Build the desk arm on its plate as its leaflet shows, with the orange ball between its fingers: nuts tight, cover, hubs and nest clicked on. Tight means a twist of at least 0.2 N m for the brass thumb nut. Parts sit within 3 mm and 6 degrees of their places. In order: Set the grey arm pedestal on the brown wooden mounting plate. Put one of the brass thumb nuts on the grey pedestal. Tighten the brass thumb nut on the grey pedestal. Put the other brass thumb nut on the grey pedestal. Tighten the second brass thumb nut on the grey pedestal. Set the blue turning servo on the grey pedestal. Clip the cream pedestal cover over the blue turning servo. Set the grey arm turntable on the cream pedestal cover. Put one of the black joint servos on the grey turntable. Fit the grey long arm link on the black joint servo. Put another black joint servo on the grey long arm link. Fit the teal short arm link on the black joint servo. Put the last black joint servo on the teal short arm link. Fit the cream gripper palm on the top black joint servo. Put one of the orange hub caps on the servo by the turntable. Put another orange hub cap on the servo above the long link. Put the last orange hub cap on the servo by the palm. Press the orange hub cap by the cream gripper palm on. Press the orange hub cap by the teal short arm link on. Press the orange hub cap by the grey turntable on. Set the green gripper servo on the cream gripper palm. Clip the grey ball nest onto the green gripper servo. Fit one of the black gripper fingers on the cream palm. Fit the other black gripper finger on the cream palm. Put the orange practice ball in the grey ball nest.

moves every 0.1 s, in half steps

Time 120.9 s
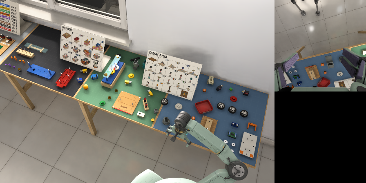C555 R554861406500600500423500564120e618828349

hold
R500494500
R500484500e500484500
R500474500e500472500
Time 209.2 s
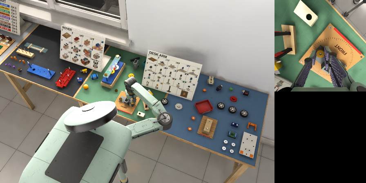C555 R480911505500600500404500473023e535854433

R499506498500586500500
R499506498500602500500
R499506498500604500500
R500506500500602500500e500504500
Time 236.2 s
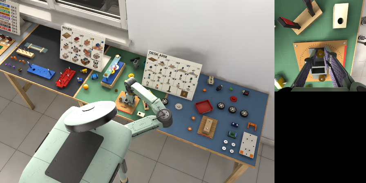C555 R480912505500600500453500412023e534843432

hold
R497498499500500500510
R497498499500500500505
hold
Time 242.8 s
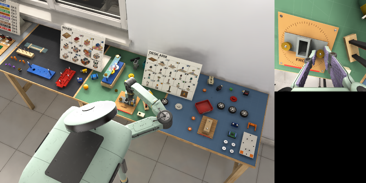C555 R480912505500600500596500472023e534848433

R500498500500606500500
R500500500500608500500
R499500498498608501500
R498500496498606501500
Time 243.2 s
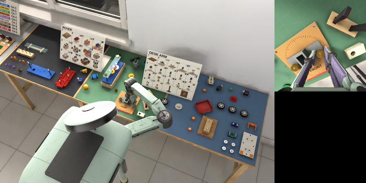C555 R480912505500600500547500412023e534846433

R500500500500608500500e498490501
R499500498500608500500
R499500498500608500500
R499500498499600503500
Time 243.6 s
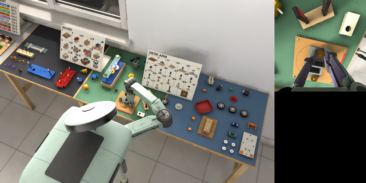C555 R481912505501600501471501404024e534844433

R497498499499564503500e500498500
R499498498498524501500
R499498498500506500500
hold
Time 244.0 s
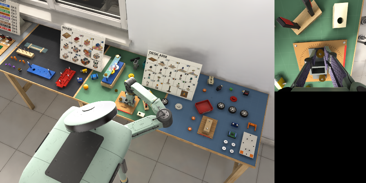C555 R480912505500600500453500412023e534843433

R499498498500498500510
R499498498500498500505
hold
hold
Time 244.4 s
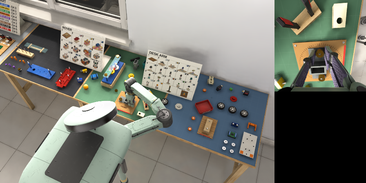C555 R480912505500600500453500412028e534843432

hold
hold
R500474500
R500442500
R500416500
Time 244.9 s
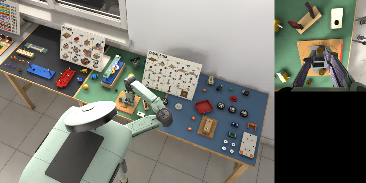C555 R480903505500600500453500412028e533840432

R498402501
R486400508498498501500e486458513
R470404517498494501503
R444424532500490500500
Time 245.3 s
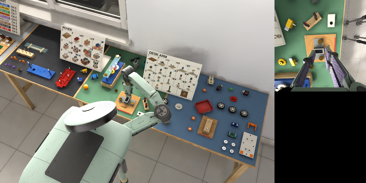C555 R476882508500600500456500410030e530830434

R423450544500486500505
R411464551500484500500
R409470552500482500500
R409472552500482500500e441488586
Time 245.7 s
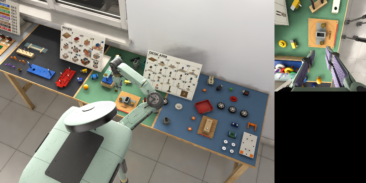C555 R457874519500600500467500406033e520824451

R411474551500484500503e439492580
R411474551500484500500e434490574
R414474548503484501500
R428478539503488501500
